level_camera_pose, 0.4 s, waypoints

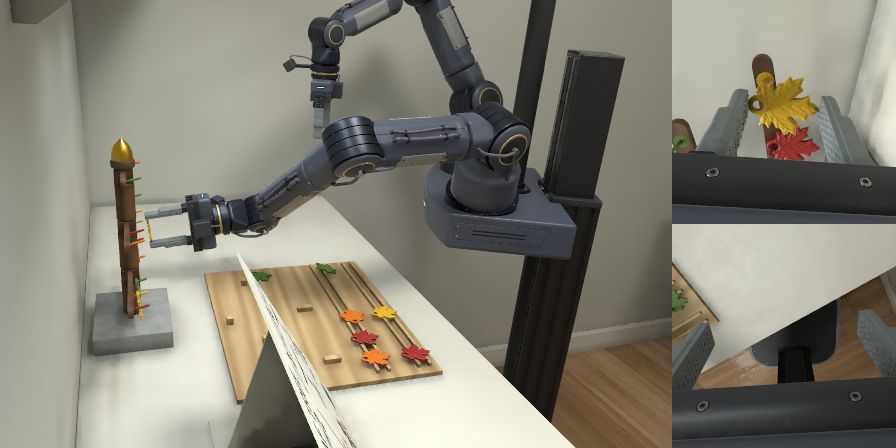R -16 305 1449, 0 100 0, 12 0 99, 110. L -345 470 1139, -95 11 -30, 11 99 3, 53. Base. Camera 591, 2 36 93, 100 -6 0
R496576612500600500512500599110 L414617535405511470511599503053 B500500500

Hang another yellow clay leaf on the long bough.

L408618535405510470510599503047
